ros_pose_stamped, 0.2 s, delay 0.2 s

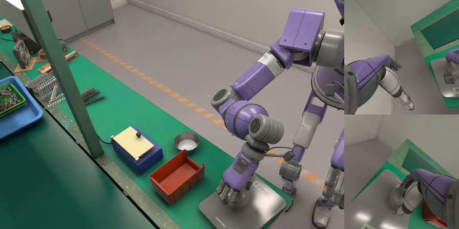R 592 -188 62, -1 -2 -100, 94 -34 0, 63, tips 14 6 124, 21 83 125, 4 86 125, -13 80 122. L 564 18 247, 0 0 -100, -100 0 0, 96, tips 15 12 123, 21 -106 124, 4 -106 125, -13 -107 122. Camera 1052 -37 832, -59 -45 -67, -53 84 -10
right_pose: {position: {x: 0.5923, y: -0.1881, z: 0.0618}, orientation: {x: 0.818, y: 0.575, z: -0.009, w: 0.007}}
right_gripper: {position: 0.0632}
right_thumb: {thumb_x: 0.0142, thumb_y: 0.0064, thumb_z: 0.1244}
right_index: {index_x: 0.0212, index_y: 0.0835, index_z: 0.1253}
right_middle: {middle_x: 0.0035, middle_y: 0.0859, middle_z: 0.1254}
right_ring: {ring_x: -0.0132, ring_y: 0.0797, ring_z: 0.1216}
left_pose: {position: {x: 0.5639, y: 0.0177, z: 0.2474}, orientation: {x: -0.707, y: 0.707, z: 0.000, w: 0.000}}
left_gripper: {position: 0.0960}
left_thumb: {thumb_x: 0.0150, thumb_y: 0.0120, thumb_z: 0.1231}
left_index: {index_x: 0.0211, index_y: -0.1057, index_z: 0.1242}
left_middle: {middle_x: 0.0040, middle_y: -0.1062, middle_z: 0.1253}
left_ring: {ring_x: -0.0126, ring_y: -0.1069, ring_z: 0.1215}

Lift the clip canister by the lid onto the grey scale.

right_pose: {position: {x: 0.5937, y: -0.1868, z: 0.0750}, orientation: {x: 0.819, y: 0.574, z: -0.006, w: 0.006}}
right_gripper: {position: 0.0808}
right_thumb: {thumb_x: 0.0153, thumb_y: -0.0022, thumb_z: 0.1245}
right_index: {index_x: 0.0212, index_y: 0.0939, index_z: 0.1254}
right_middle: {middle_x: 0.0035, middle_y: 0.0945, middle_z: 0.1255}
right_ring: {ring_x: -0.0121, ring_y: 0.0941, ring_z: 0.1216}
left_pose: {position: {x: 0.5641, y: 0.0177, z: 0.2473}, orientation: {x: -0.707, y: 0.707, z: 0.000, w: 0.000}}
